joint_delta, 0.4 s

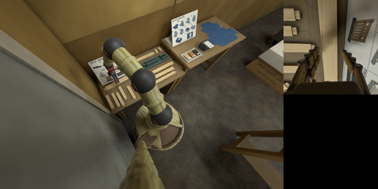R joints -1 45 29 74 -1 31 -83, 678 11 78, 1 -1 -100, 100 -10 1, 65. Torso joints 273. Base. Camera 26 155 1040, 30 -25 -92, -63 -77 0

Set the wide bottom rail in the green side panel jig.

R504546507473505478491500
